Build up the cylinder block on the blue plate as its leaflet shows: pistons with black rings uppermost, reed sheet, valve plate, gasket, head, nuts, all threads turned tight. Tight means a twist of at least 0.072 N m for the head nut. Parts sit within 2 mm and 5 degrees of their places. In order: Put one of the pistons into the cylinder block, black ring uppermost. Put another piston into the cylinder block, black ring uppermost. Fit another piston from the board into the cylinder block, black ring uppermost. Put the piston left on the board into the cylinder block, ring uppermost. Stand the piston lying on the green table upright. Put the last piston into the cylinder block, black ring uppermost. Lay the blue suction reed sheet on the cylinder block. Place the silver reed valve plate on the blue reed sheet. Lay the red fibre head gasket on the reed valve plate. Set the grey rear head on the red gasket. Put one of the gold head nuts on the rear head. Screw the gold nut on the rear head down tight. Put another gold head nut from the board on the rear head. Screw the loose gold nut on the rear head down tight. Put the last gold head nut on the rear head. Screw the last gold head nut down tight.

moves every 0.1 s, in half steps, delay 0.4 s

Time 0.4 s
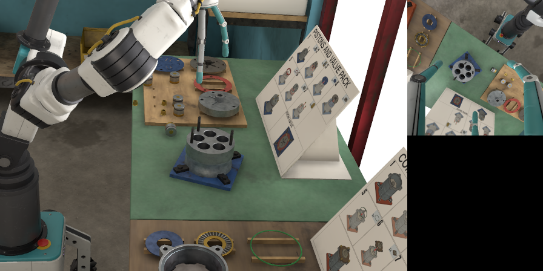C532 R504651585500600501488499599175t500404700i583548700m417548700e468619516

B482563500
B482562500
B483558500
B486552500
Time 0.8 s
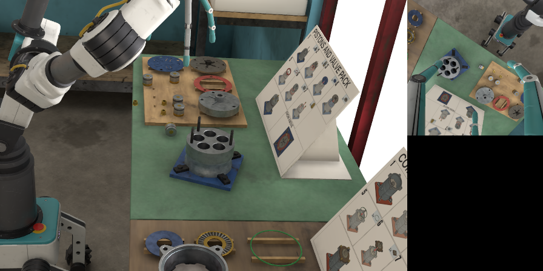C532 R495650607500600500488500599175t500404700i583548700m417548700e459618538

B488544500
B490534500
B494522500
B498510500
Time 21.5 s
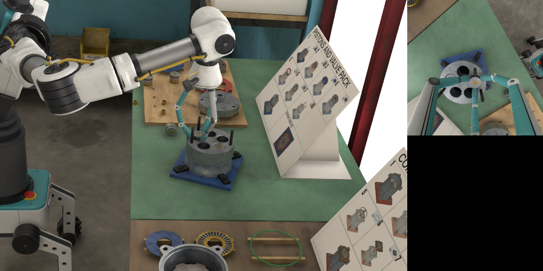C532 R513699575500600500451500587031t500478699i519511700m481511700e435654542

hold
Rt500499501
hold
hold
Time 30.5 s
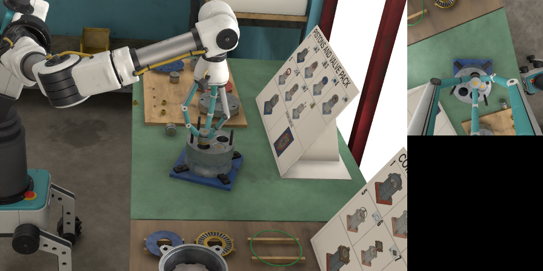C532 R516692565500600500429500571026t500482699i517510699m483510700e435650544

R499506501
R500510500
R499510501
R499510501
R496510502
R496512502
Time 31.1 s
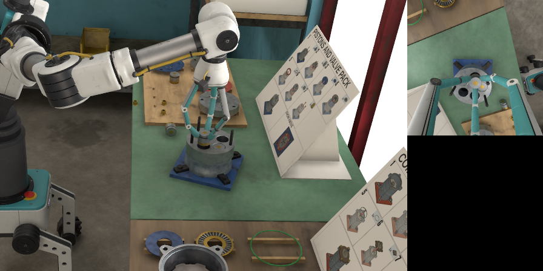C532 R517693565500600500429500571026t500482699i517510699m483510700e435651543

R496512502
R499512501
R499510501
R497512503
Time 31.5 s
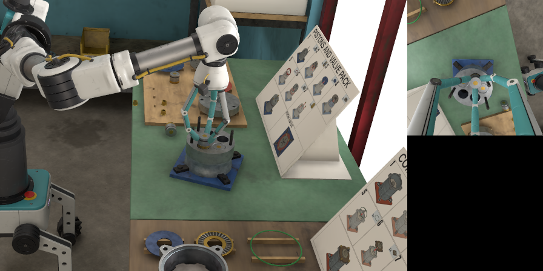C532 R517695565500600500429500571026t500482699i517510699m483510700e435652543

R497512503t500509498i486493495m514492495
Rt500503499i495497498m505497498
Rt500499500i501500500m499500500
Ri501501500m499501500
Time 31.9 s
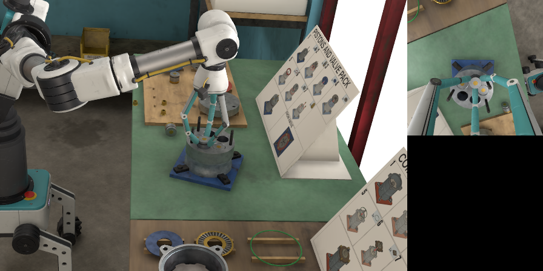C532 R517697565500600500429500571026t500482699i517510699m483510700e434653542

Rt500499500i501501500m499501500
Rt500498500i502501500m498501500
Rt500495500i504502500m496502500
Rt500495500m497502500
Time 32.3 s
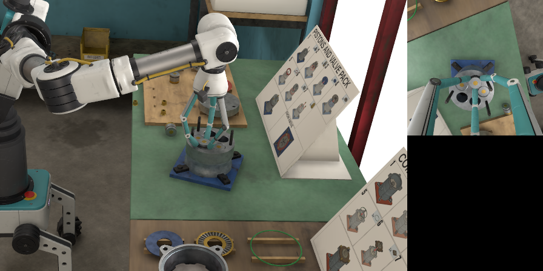C532 R517699565500600500429500571029t500480699i518511700m481511700e434654542

hold
hold
hold
hold
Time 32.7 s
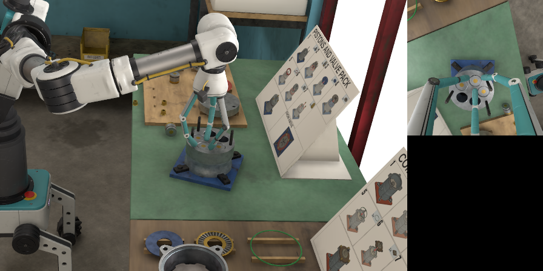C532 R517699565500600500429500571039t500475699i522513700m478513700e434654542

R497478503
R497456503
R496420510e512462519
R494400524t500497500i502501500m498501500
R485406567
R476432616
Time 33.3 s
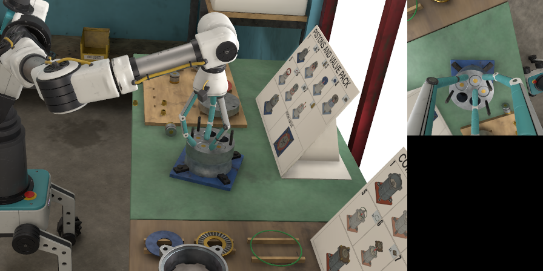C532 R517697565500600500429500571039t500475699i522513700m478513700e435653543

R469464656
R466482674e534474534
R462492682e537470539
R462494682e542468546
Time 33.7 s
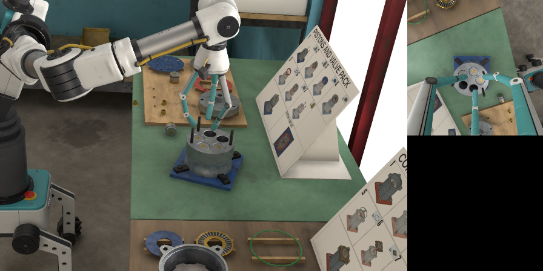C532 R515683576500600500429500571044t500472699i524514700m476514700e437646546

R462496685e545468552
R462498685e551464563
R462498685
R461498683
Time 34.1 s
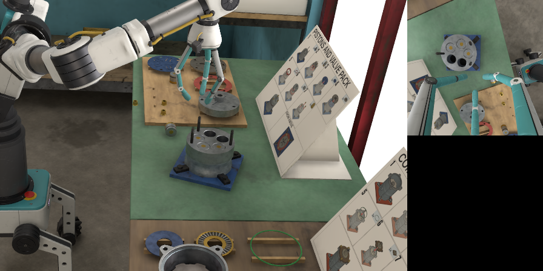C532 R511681600501600499429501571044t500472699i524514700m476514700e442641552

R464500683
R464502683e557464598
R464506683e555464606
R462514682e552468612
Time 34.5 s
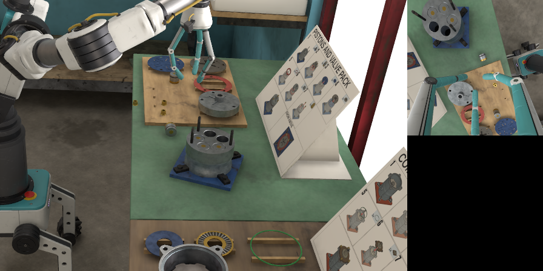C532 R505681632500600499429501571044t500472699i524514700m476514700e451634563

R463534677e554482613
R466552666e552494612
R471576639e547510591
R477590606
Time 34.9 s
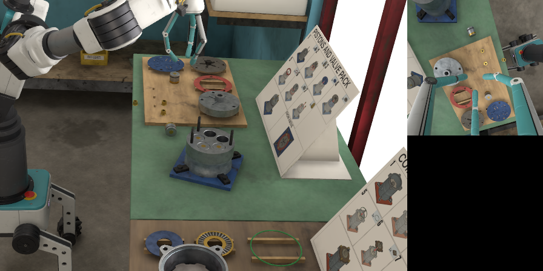C532 R500682657500600499429501571044t500472699i524514700m476514700e460627580

R485588567
R489574536
R494552516
R496536504
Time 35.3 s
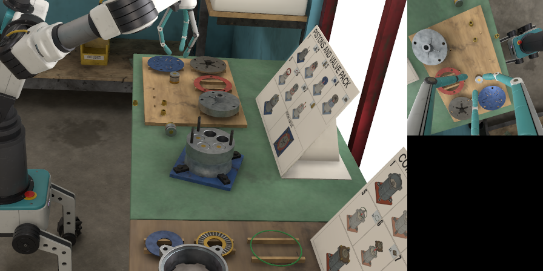C532 R496693680500600499429501571044t500472699i524514700m476514700e467627597

R499522501
R499512501
hold
hold
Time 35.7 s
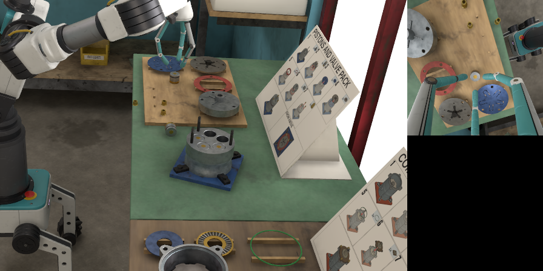C532 R495703685500600500429500571044t500472699i524514700m476514700e470630599

hold
hold
R496514502
R496530502
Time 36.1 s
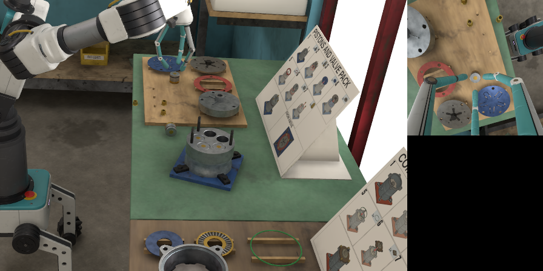C532 R495705685500600500429500571044t500472699i524514700m476514700e471631599

R496542502
R497542500
R497528500
R497516500
hold
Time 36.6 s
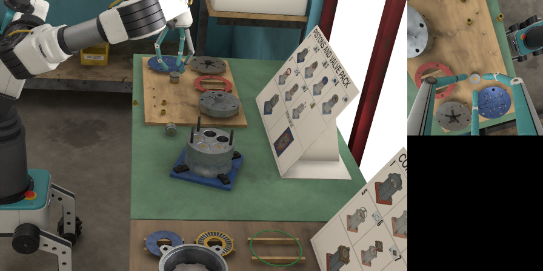C532 R495708685500600500429500571044t500472699i524514700m476514700e472632599

Rt500503500i497498500m503498500
Rt500505500i495497500m505497500
hold
Rt500505500i495497500m505497500
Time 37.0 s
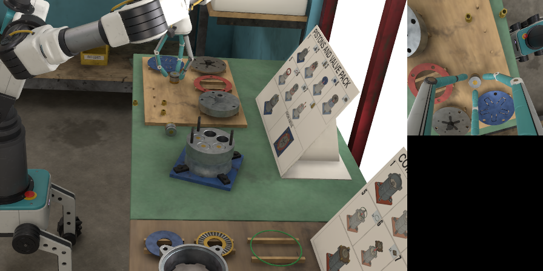C532 R495712685500600500429500571044t500472699i524514700m476514700e472634599

Rt500505500i496497500m505497500
Rt500505500i496497500m505497500
Rt500501500i498499499m502498499
Rt500505498i492496497m508495497
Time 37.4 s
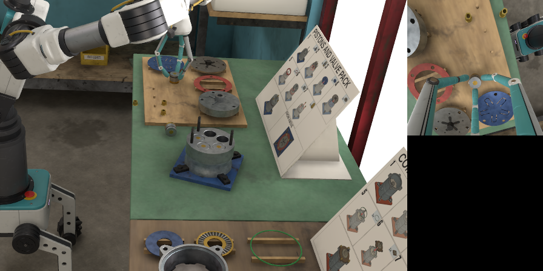C532 R495712685500600500429500571032t500477699i519511700m481511700e472634598

Rt500510497i486492495m514492495
Rt500513496i484491494m517491494
hold
hold
R497476503m516490494
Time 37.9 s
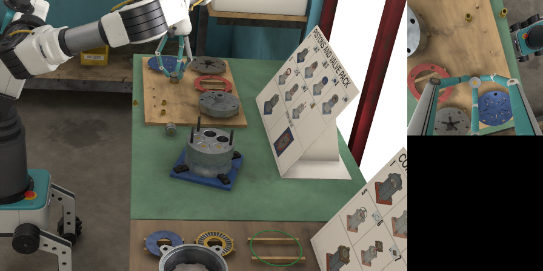C532 R495712685500600500429500571027t500480699i517510699m483510700e472634598

R499452501
R500414494500498500500
R502384483e473458491
R509364454e465458471
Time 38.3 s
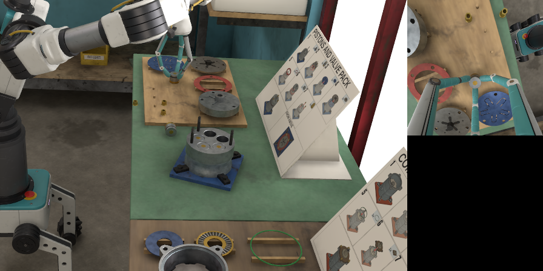C532 R495712685500600500429500571026t500481699i516510699m483510700e472634598

R516356423500498500500e458462451
R526374385e455480424
R533398357500498500500
R539430335
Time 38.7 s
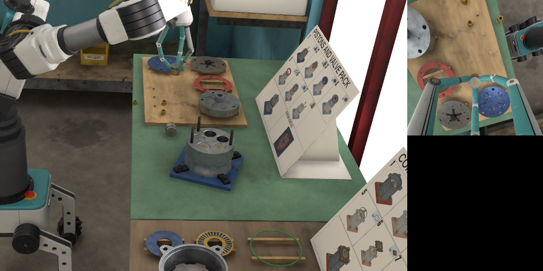C532 R496697682500600500429500570026t500481699i516510699m483510700e468628597

R541456324499496499500
R542476320
R543488318497496500500e451538402
R543494318
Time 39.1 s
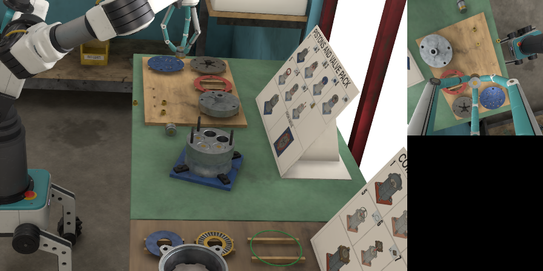C532 R500681666500600501428499570026t500481699i516510699m483510700e461626584

R545496317497498500500
R542496317
R542498317499498499500
R542498317e463532448
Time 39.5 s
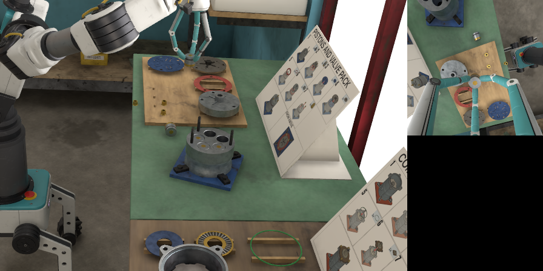C532 R507677637500600501427500568026t500481699i516510699m483510700e453632568

R541502321497496500500e468530458
R535524343e476530464
R528550374e481538467
R517568421e486540471
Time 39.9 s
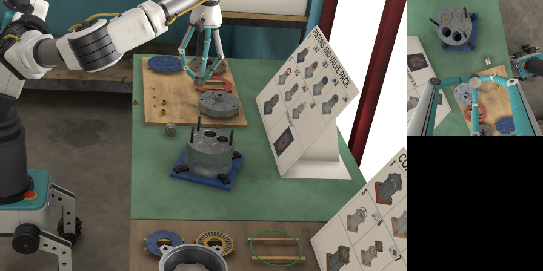C532 R514677608500600501426499568026t500481699i516510699m483510700e447638557

R508568459499500499500e487536475
R501554487
R499536499
R497522503
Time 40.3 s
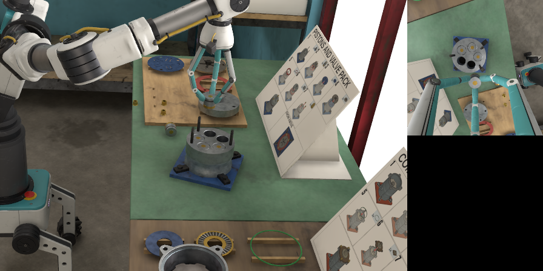C532 R520682584500600501425499566026t500481699i516510699m483510700e443643551

R497512503
R499506501
hold
hold
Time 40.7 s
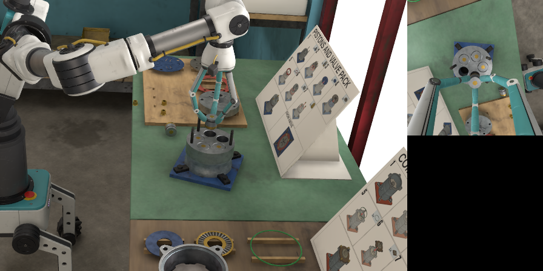C532 R521691580500600500425500566026t500481699i516510699m483510700e441646549

hold
hold
R496502502
R496506502
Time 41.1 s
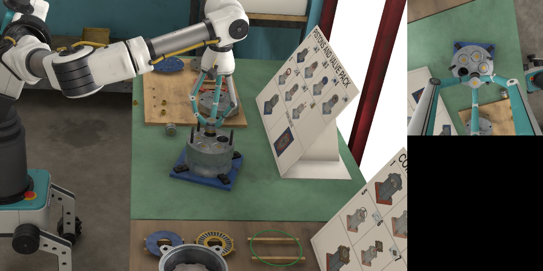C532 R521692580500600500425500566026t500481699i516510699m483510700e441647549

R496510502
R497510503
R497510503
R497510503
R497512503
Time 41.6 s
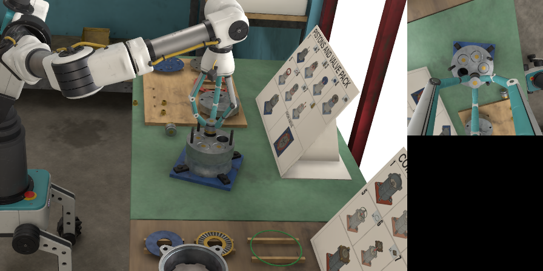C532 R521693580500600500425500566026t500481699i516510699m483510700e441647548

R497512503
R497512503
R499512501
R497510503
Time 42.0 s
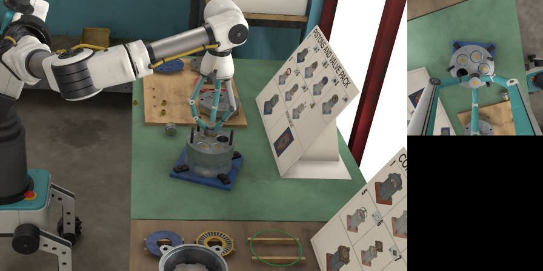C532 R521695580500600500425500566026t500481699i516510699m483510700e441648548

R496510502t500508497i490494496m513492495
R496508502t500503499i496498499m504497499
Rt500499500i501500500m499500500
Rt500499500i501501500m499501500
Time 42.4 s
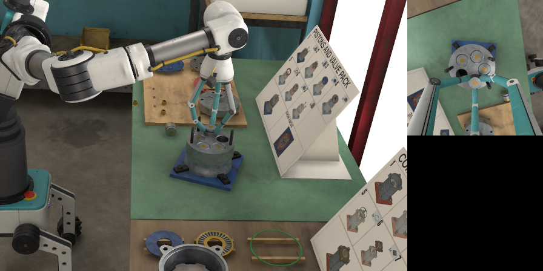C532 R521698580500600500425500566026t500481699i516510699m483510700e441649547

Rt500498500i502501500m499501500
Rt500498500i502501500m498501500
R499496501t500496500i503502500m496502500
Rt500498500m496503500
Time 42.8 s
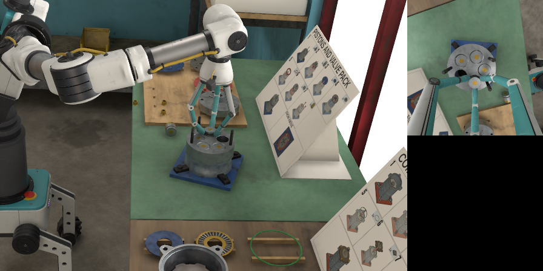C532 R521699580500600500425500566030t500478699i518511699m481510700e441650547

Rm497502500
Ri501500500
Rt500499500i501500500
hold
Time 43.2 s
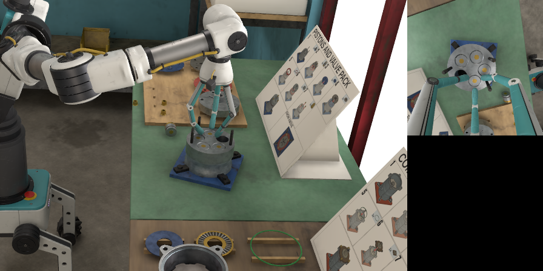C532 R521699580500600500425500566037t500475699i521512699m478512700e441650547

hold
R497478503
R497456503
R493420507
R481400518500504500500t500497500i503502500m498501499
R449408551500522500500e495462512
R415432585500542500500i502501500m499501500
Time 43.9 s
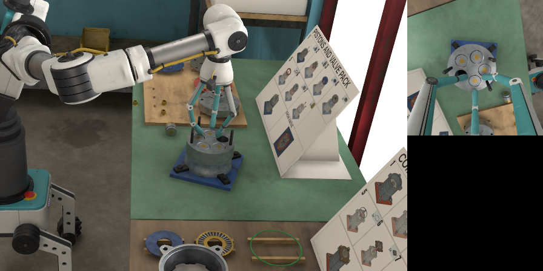C532 R521698580500600500425500566039t500474699i522513699m477513700e441649548

R386464610499560501500
R377492621500570500500
R393542603499574501500
R418588579501572501500
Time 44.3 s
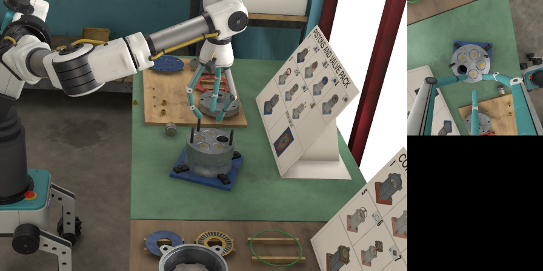C532 R515683586501600500431500573044t500471699i524514699m475514699e440644549

R449620548501564501500e483548471
R473630524503552503500e484550472
R488612511501534501500e489540479
R493588505
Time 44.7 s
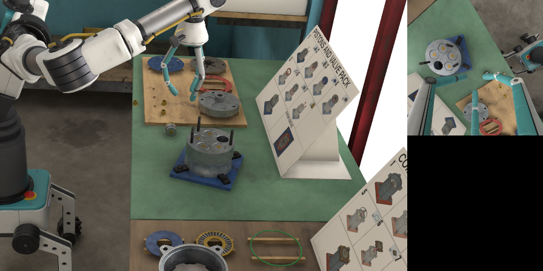C532 R500685601501600499459501591044t500471699i525514699m476514700e437645547

R496558504
R496538502
R499522501
R499512501
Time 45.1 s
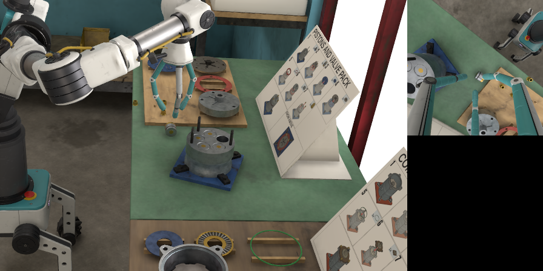C532 R496704605500600499484501599044t500471699i525514699m476514700e435651543

hold
hold
hold
hold
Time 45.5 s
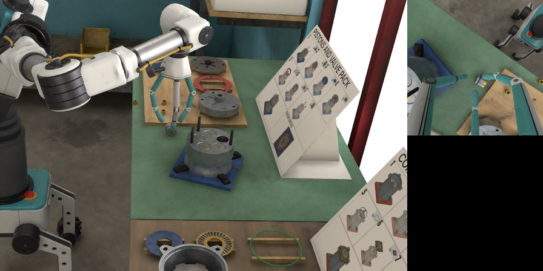C532 R496710605500600500486500599044t500471699i525514699m476514700e435653542

R497512500
R499528499
R497540497
R499542499
R497528500
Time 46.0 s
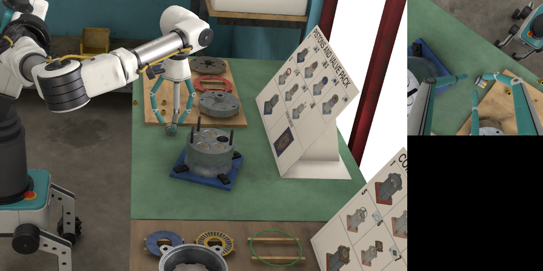C532 R496711605500600500486500599044t500471699i525514699m476514700e435653542

hold
hold
R499500501t500502500i498499500m502498500
Rt500504500i496498500m504497500
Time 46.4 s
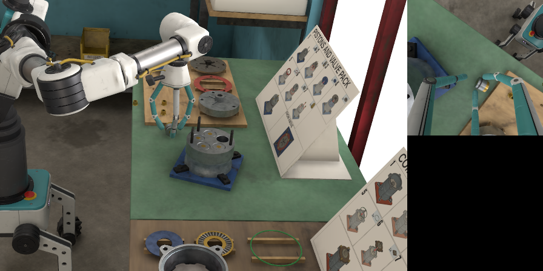C532 R496718605500600500486500599044t500471699i525514699m476514700e434656541

Ri496498500m504497500
Rt500504500i496498500m505498500
Rt500504500i497498500
Rt500500501i498499499m502499499
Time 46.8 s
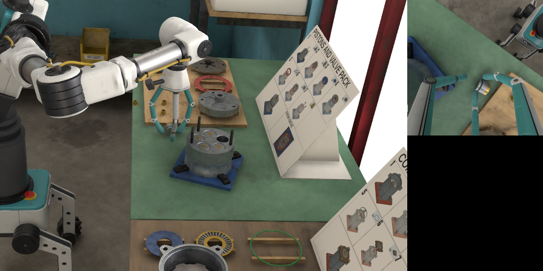C532 R496719605500600500486500599042t500472699i524514699m477513700e434656541

Rt500499500i497499499m503499499
Ri497499499
Rm503499499
R497496503
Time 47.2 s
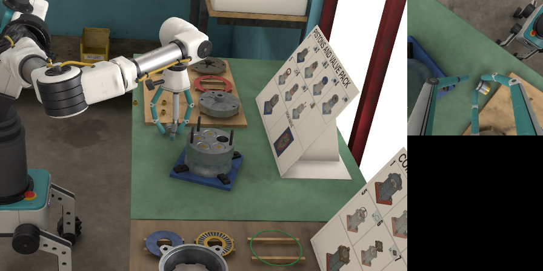C532 R496719605500600500486500599033t500478699i521512700m480511700e434656541

hold
hold
hold
hold
hold
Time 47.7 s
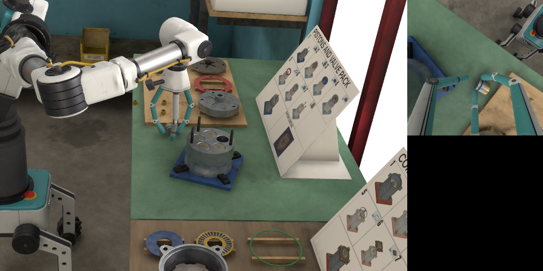C532 R496719605500600500486500599034t500476699i521511699m480511699e434656541

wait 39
R499496501
R499492501
R499488501
R497484503
R497484503
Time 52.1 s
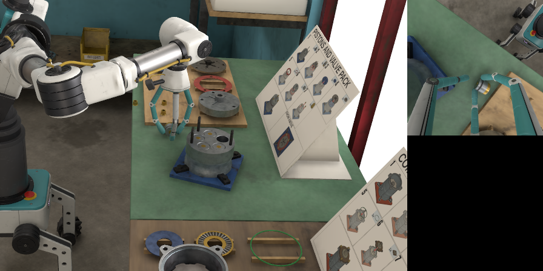C532 R496719605500600500486500599034t500476699i521511699m480511699e434656541

R496484502
R497484500
R497484500
R499482501
